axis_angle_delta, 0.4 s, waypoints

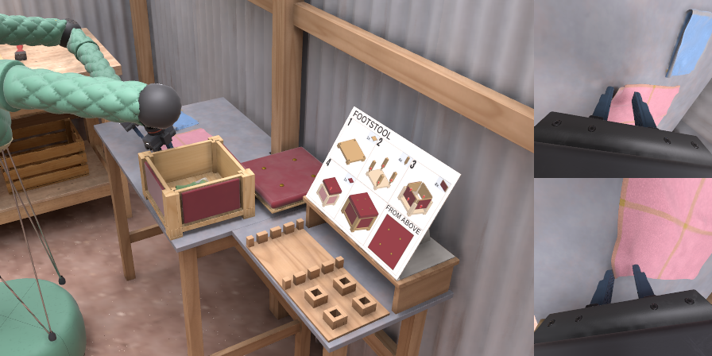R 648 -168 34, 26 0 -97, 89 40 24, 34. L 646 38 34, 46 0 -89, 89 3 46, 34. Base. Camera 43 -1941 1103, 42 74 -53, 87 -49 1

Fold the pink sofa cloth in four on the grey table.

right position: -0.4 0.2 3.3; rotation: 0.07 0.92 -0.37 5.2
left position: -0.8 0.0 3.3; rotation: -0.05 1.00 0.00 6.0
base: 0.0 0.0 0.0
